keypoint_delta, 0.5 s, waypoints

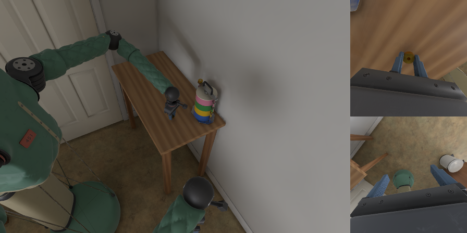R 76 804 205, 0 100 0, 6 0 -100, 110. L 1 1085 877, 0 100 0, -56 0 -83, 27. Base. Camera 1129, 1 78 63, 100 -2 0

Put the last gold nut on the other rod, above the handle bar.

R500500500 L514365500524500518475501481 B500500500
